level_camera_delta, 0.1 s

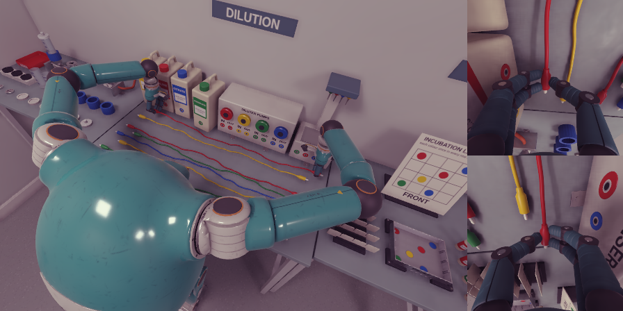R 411 740 557, 14 99 -3, 42 -4 91, 8, tips 0 -13 144, 12 13 146, -12 12 146. L -325 739 892, -8 99 10, -42 6 -91, 8, tips 0 14 144, 12 -12 146, -12 -11 146. Base. Camera 784, 6 76 64, 100 -8 0

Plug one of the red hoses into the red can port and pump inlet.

R499488502500500500492t500529482i500476488m500476488 L502488499500500500492t500471482i500525487m500523488 B500500500
